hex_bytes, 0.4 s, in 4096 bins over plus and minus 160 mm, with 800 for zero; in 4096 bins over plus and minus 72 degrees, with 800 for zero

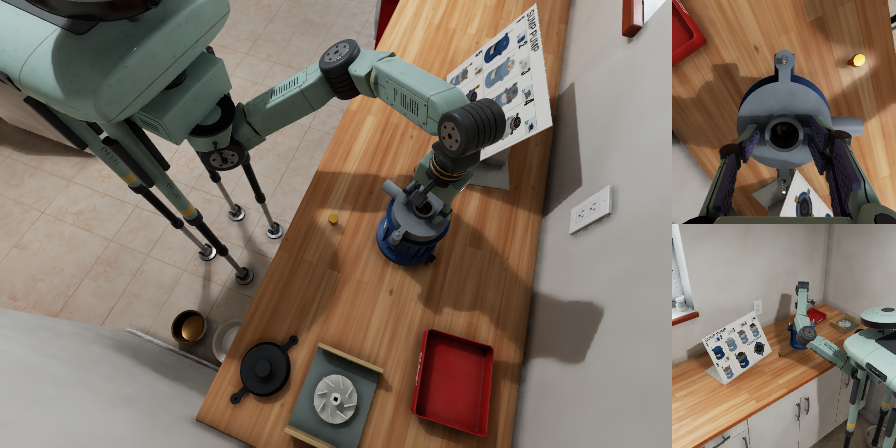R 202 607 315, 0 100 0, -71 0 71, 62. Base. Camera 798, 2 91 41, 100 -2 0

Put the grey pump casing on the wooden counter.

800800800800800800B27800800800
